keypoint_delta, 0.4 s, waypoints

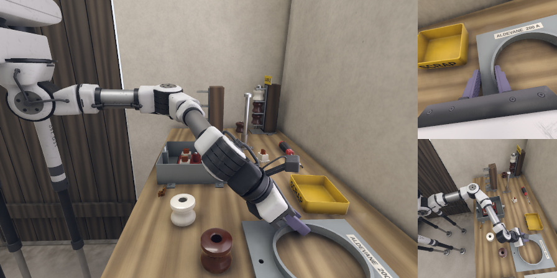R 193 312 359, 74 67 4, 4 1 -100, 31. Base. Camera 330, 0 33 94, 100 -1 0

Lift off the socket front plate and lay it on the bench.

R500501499499499519501501485
